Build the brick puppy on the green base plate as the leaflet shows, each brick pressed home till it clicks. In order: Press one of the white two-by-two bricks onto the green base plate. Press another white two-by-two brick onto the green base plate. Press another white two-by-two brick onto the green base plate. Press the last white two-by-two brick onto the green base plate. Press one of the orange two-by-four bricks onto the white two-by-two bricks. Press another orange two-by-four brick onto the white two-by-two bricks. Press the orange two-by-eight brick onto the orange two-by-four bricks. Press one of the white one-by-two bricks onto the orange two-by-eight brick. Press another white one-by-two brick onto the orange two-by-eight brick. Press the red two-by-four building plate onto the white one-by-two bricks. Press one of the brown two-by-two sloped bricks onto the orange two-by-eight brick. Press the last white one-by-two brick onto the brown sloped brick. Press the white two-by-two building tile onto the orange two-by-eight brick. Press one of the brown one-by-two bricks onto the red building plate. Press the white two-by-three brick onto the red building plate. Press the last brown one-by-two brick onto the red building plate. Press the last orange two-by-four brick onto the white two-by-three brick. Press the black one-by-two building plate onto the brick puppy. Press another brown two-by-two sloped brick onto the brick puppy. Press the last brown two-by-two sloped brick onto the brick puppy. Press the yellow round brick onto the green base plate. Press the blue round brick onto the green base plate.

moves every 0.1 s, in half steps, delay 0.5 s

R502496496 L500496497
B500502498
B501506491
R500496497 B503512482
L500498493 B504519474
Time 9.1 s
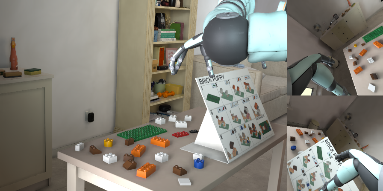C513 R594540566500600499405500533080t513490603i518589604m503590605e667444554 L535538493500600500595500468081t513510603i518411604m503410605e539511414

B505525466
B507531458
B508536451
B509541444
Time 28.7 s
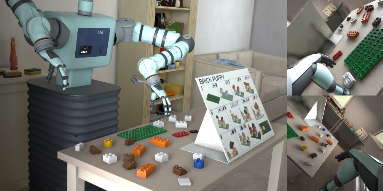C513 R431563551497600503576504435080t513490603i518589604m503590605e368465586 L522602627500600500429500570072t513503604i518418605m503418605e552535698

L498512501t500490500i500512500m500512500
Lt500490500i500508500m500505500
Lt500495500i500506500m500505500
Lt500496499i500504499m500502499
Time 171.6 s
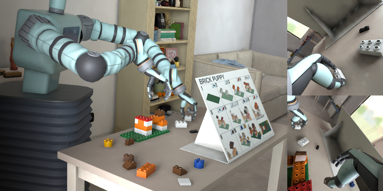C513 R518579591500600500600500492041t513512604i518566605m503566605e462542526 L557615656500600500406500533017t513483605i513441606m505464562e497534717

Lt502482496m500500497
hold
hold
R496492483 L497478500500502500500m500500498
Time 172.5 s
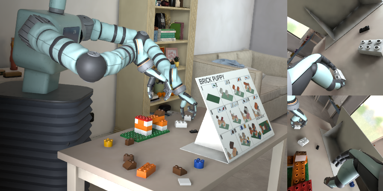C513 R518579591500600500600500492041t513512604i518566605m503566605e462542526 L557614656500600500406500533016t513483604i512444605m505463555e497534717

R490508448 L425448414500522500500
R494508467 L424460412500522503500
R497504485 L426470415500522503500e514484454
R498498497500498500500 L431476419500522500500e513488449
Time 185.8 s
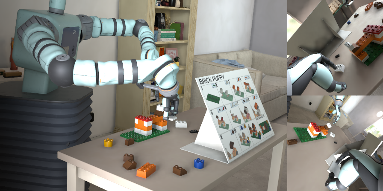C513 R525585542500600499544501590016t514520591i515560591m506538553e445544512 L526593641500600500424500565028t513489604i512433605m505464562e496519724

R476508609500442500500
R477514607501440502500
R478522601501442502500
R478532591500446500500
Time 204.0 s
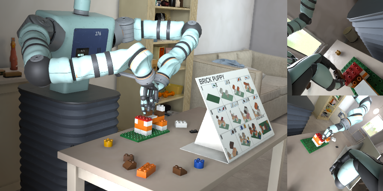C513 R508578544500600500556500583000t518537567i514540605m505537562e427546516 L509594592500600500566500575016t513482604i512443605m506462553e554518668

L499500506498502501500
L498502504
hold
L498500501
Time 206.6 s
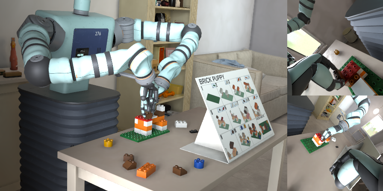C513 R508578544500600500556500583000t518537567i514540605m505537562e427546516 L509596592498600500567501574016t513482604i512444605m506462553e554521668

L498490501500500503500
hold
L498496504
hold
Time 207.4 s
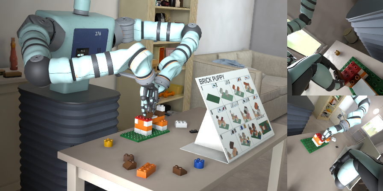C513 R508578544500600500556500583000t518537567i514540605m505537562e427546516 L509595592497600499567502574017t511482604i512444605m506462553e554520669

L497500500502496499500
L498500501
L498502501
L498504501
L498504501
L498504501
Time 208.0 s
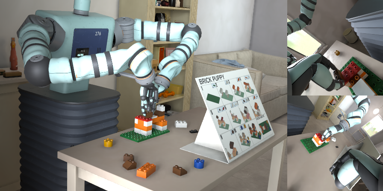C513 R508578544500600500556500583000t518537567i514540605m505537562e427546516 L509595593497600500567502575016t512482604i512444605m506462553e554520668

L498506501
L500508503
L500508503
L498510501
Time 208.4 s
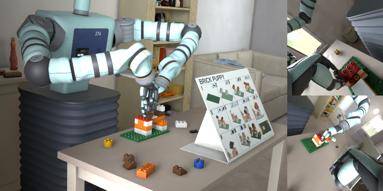C513 R508578544500600500556500583000t518537567i514540605m505537562e427546516 L509596592497600500566502575016t513482605i512444605m506462553e554521668

L498498501t501482495
hold
hold
hold
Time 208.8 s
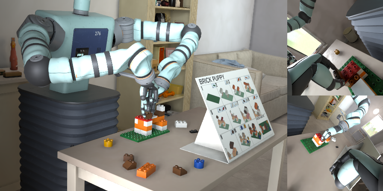C513 R508578544500600500556500583000t518537567i514540605m505537562e427546516 L509597592498600500566501575016t513482605i512444605m506462553e554521668

hold
hold
L500494503
L498490501
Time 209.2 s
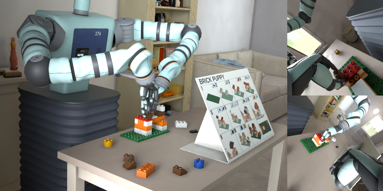C513 R508579544500600500556500583000t518537567i514540605m505537562e427546516 L509596592498600500566501575016t513482604i512444605m506462553e554521668

L498490501498502501500
L498492504498504501500
L498496504
hold
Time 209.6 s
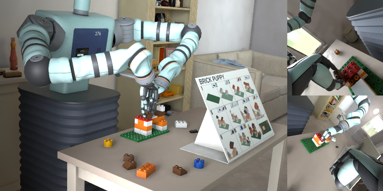C513 R508578544500600500556500583000t518537567i514540605m505537562e427546516 L509596592498600500566501575016t513482604i512444605m506462553e554521668

hold
hold
L497500500
L497502500
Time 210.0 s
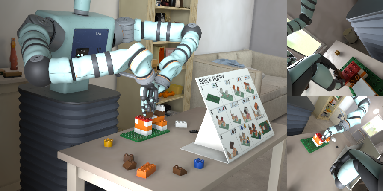C513 R508578544500600500556500583000t518537567i514540605m505537562e427546516 L509595593497600500567502574016t513482604i512444605m506462553e554520669

L498504501
L498506501
L498504501
L500506503
L498508501
L498508501
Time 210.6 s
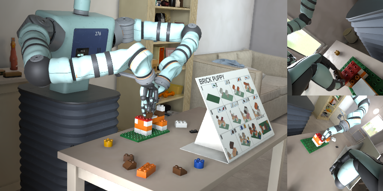C513 R508578544500600500556500583000t518537567i514540605m505537562e427546516 L509596592497600500567502574016t513482604i512444605m506462553e554521669

L498498501
hold
hold
hold
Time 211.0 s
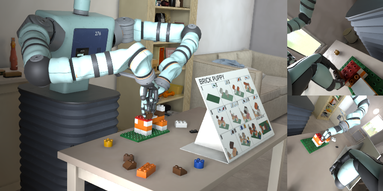C513 R508578544500600500556500583000t518537567i514540605m505537562e427546516 L509597592497600500567502574016t512482604i512444605m506462553e554522668

hold
hold
L498494501
L498490501
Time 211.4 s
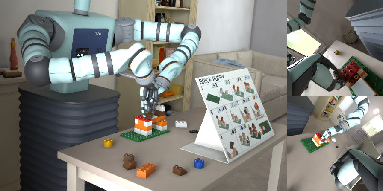C513 R508579544500600500556500583000t518537567i514540605m505537562e427546516 L509597592497600500567502574016t512482604i512444605m506462553e554522668

L500490503500500503500
hold
L498496504498500501500
hold
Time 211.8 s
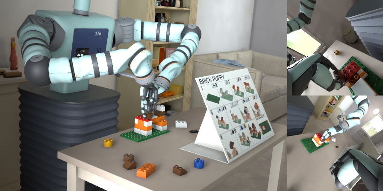C513 R508578544500600500556500583000t518537567i514540605m505537562e427546516 L509596592497600500567502574016t512482604i512444605m506462553e554522668

hold
hold
L497500500
L497502500502498499500
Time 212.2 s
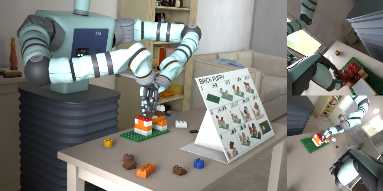C513 R508578544500600500556500583000t518537567i514540605m505537562e427546516 L509595592496600500567503574017t512482604i512444605m506462553e554521669

L496504501
L497504502500500497500
L498504501
L498504501
L500506503
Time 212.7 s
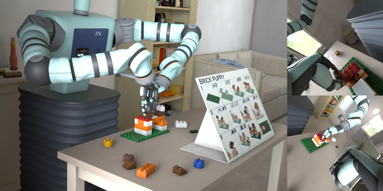C513 R508578544500600500556500583000t518537567i514540605m505537562e427546516 L509595592496600499567504574017t512482604i512444605m506462553e554522669

L498508501
L498510501
L498498501
hold
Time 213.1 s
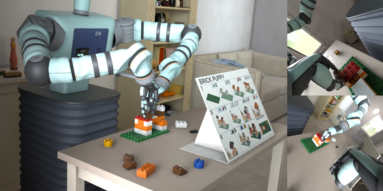C513 R508578544500600500556500583000t518537567i514540605m505537562e427546516 L509596592497600500567502574016t512482604i512444605m506462553e554521668

hold
hold
hold
hold
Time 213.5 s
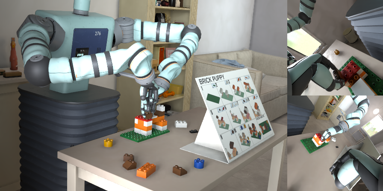C513 R508578544500600500556500583000t518537567i514540605m505537562e427546516 L509596592497600500567502574016t512482604i512444605m506462553e554521668

L498494501
L498488501500500503500
L500490503
L501494504497500502500
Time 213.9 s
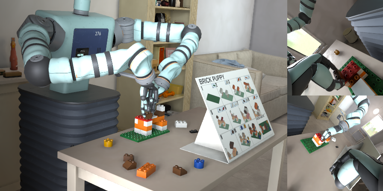C513 R508578544500600500556500583000t518537567i514540605m505537562e427546516 L509597592497600500567502574016t512482604i512444605m506462553e554522668

hold
hold
hold
L497498500
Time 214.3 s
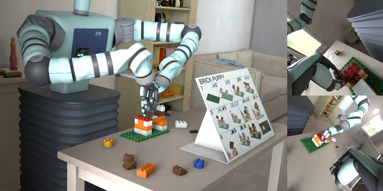C513 R508578544500600500556500583000t518537567i514540605m505537562e427546516 L509595592496600500567503574017t512482604i512444605m506462553e554521669

L496502501502502499500
L497504502
L498504501502500499500
L498504501
L497504502
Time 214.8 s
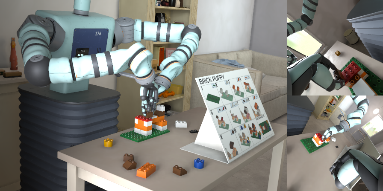C513 R508578544500600500556500583000t518537567i514540605m505537562e427546516 L509595592495600499567504574017t512482604i512444605m506462553e554522670

L497504502
L498504501
L498506501
L498506501
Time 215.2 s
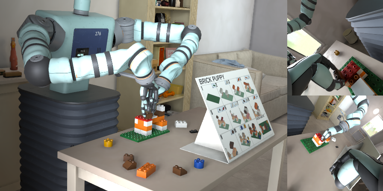C513 R508578544500600500556500583000t518537567i514540605m505537562e427546516 L509597593496600500567503574017t512482604i512444605m506462553e554522669

L498506501
L497506502
L497508502
L498510501
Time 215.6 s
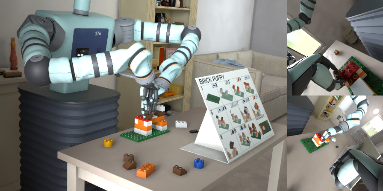C513 R508578544500600500556500583000t518537567i514540605m505537562e427546516 L509597593496600500567503574017t512482604i512444605m506462553e554523669

L498498501
hold
hold
hold
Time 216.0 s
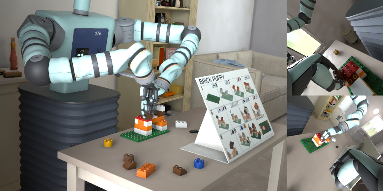C513 R508578544500600500556500583000t518537567i514540605m505537562e427546516 L509598593496600500567503574017t512482604i512444605m506462553e554523669

hold
hold
L498496501t500487497i502512497
L498494501t500496499i501503499
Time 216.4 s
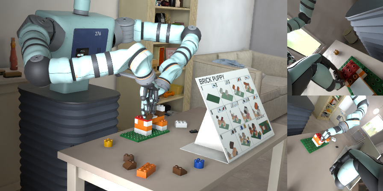C513 R508578544500600500556500583000t518537567i514540605m505537562e427546516 L509598593496600500567503574017t512482604i512444605m506462553e554523669

Lt500501500i500499500
L497492502t500502500i500499500
L497480502t500502500i500499500
L500466503t500502500i500498500
L508452511t500505500i500492500m500500502
L518448522t500504500m500500505
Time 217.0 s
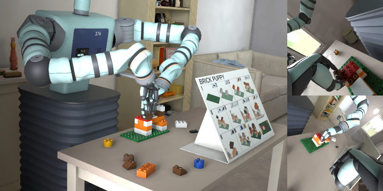C513 R508578544500600500556500583000t518537567i514540605m505537562e427546516 L509597593496600500567503574018t512483604i513443605m506462553e554523669

L525460532m500502506
L531476537m500501506
L527488532m500500505
L518494522
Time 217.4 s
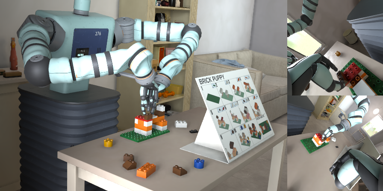C513 R508578544500600500556500583000t518537567i514540605m505537562e427546516 L510592593496600500567503574021t512485604i512441605m506462553e554520670

L508498511
hold
hold
hold
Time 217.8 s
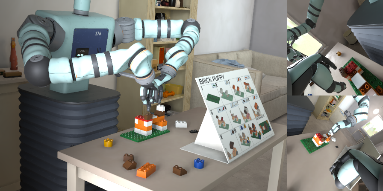C513 R508578544500600500556500583000t518537567i514540605m505537562e427546516 L516585600496600500567503574027t512489604i512434605m506464559e554516680

Li500498500m500500501
Lt501505501i501493501m499500510
Lt501513501i503485501m498492527
Lt501518500i504482499m498468540
Lt500517498i505484498m499449533
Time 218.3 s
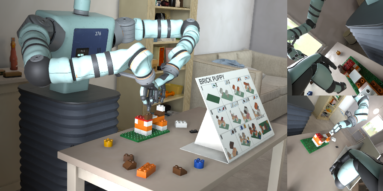C513 R508578544500600500556500583000t518537567i514540605m505537562e427546516 L518585602496600500567503574028t512489604i512434605m506463562e554516683

Lt500511498i503491498m500460519
Lm500475503
Lm500489500
Lm500493499
hold
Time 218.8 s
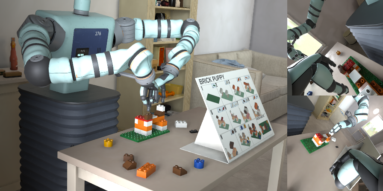C513 R508578544500600500556500583000t518537567i514540605m505537562e427546516 L518585602496600500567503574049t513500605i515420606m504457588e554516683

L501490504500502500500
L508478511500506500500
L522466524499512498500
L535460539500522497500
